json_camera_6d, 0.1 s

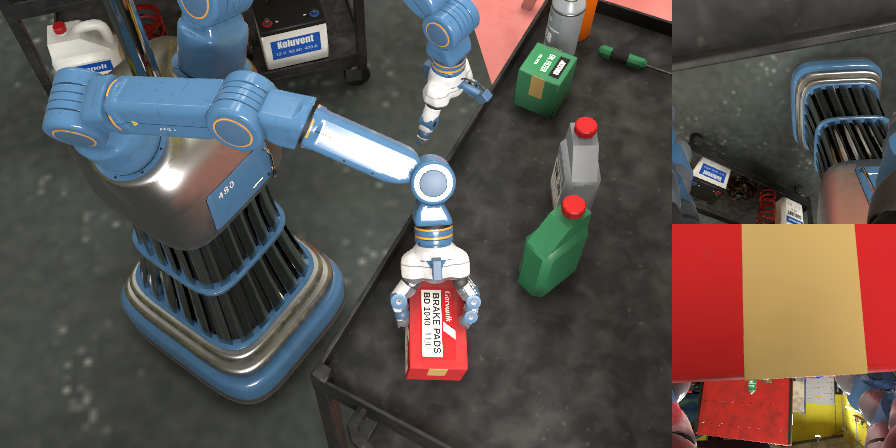R 162 142 1327, 7 97 23, 100 -6 -5, 79, tips 0 -54 116, 19 51 117, -15 44 118. L 201 -211 1529, 7 53 84, -60 69 -39, 115, tips 0 72 116, 15 -71 117, -15 -71 117. Camera 2155, -7 -54 -84
{"right": {"position": [0.162, 0.142, 1.327], "rotation": [0.035, -0.237, 0.971, 0.997, -0.056, -0.049], "gripper": 0.079, "thumb": [0.000, -0.054, 0.116], "index": [0.019, 0.051, 0.117], "middle": [-0.015, 0.044, 0.118]}, "left": {"position": [0.201, -0.211, 1.529], "rotation": [0.794, 0.484, -0.369, -0.605, 0.694, -0.391], "gripper": 0.115, "thumb": [0.000, 0.072, 0.116], "index": [0.015, -0.071, 0.117], "middle": [-0.015, -0.071, 0.117]}}

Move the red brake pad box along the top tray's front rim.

{"right": {"position": [0.141, 0.133, 1.329], "rotation": [0.153, -0.235, 0.960, 0.987, 0.084, -0.137], "gripper": 0.064, "thumb": [0.000, -0.028, 0.113], "index": [0.009, 0.025, 0.113], "middle": [-0.013, 0.026, 0.114]}, "left": {"position": [0.200, -0.212, 1.529], "rotation": [0.793, 0.482, -0.371, -0.605, 0.693, -0.391], "gripper": 0.115, "thumb": [0.000, 0.072, 0.116], "index": [0.015, -0.071, 0.117], "middle": [-0.015, -0.071, 0.117]}}
